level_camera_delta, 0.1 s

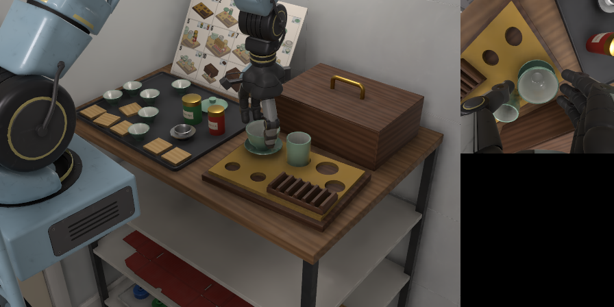R 58 742 1225, 1 100 5, -22 -5 97, 91, tips 0 -58 176, 30 55 178, 0 57 178, -30 54 178. Base. Camera 838, -2 56 83, 100 3 0

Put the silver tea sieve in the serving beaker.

R500488500500500500499t500500500i500500500m500498500r500501500 B500500500
